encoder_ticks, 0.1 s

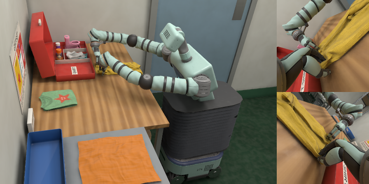R joints 95 74 -48 59 160 -115 -41, 661 -351 800, 4 4 -100, 0 100 4, 0, tips 13 35 103, 18 46 105, 3 44 104. L joints 118 9 -54 40 116 -72 -21, 652 -217 802, 10 -16 -98, 0 99 -16, 27, tips 13 -20 104, 17 -59 105, 4 -59 105. Torso joints 31. Base. Camera 917 1317 1671, -27 -79 -55, -96 28 7
3130,2893,1503,2718,3863,741,1586,0,13,35,103,18,46,105,3,44,104,3396,2147,1438,2508,3364,1226,1806,27,13,-20,104,17,-59,105,4,-59,105,31,0,0,2048

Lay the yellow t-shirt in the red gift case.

3130,2893,1503,2718,3863,741,1586,0,14,47,98,17,36,101,4,42,103,3390,2146,1438,2510,3360,1231,1803,27,13,-19,104,17,-60,105,4,-59,105,31,0,0,2048
